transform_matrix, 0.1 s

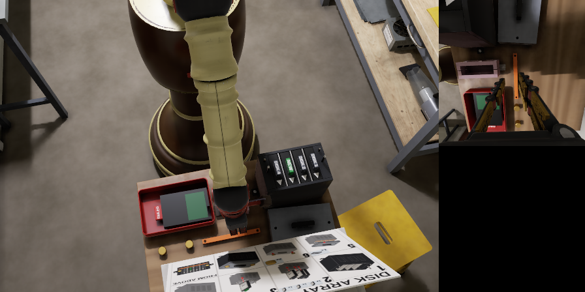R 683 48 117, -2 7 -100, 100 5 -2, 34. Base. Camera 978 -26 1260, -42 5 -90, 15 99 -2
matrix: -0.047 0.999 -0.023 0.683 0.996 0.048 0.070 0.048 0.071 -0.020 -0.997 0.117; gripper: 0.034
base: 0.000 0.000 0.000

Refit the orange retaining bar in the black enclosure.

matrix: -0.047 0.999 -0.010 0.694 0.999 0.047 0.006 0.034 0.006 -0.010 -1.000 0.082
